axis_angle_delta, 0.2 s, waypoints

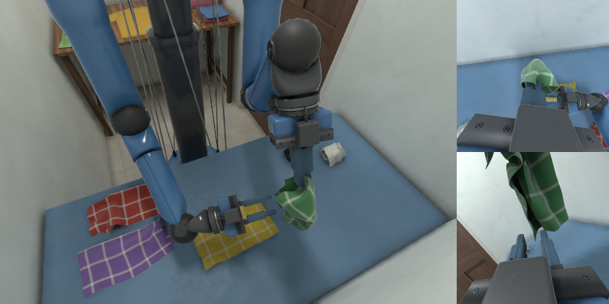R 508 94 910, 12 98 18, 92 -4 -40, 27. L 542 113 1090, 56 0 -83, -20 -97 -14, 2. Base. Camera 694 -95 1444, -57 22 -79, 33 94 2

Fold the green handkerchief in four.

right position: 0.2 1.5 0.3; rotation: -0.84 0.34 -0.43 0.1; gripper: 2.4
left position: 0.0 0.0 0.0; rotation: 0.42 -0.05 -0.91 0.1; gripper: 0.0
base: 0.0 0.0 0.0
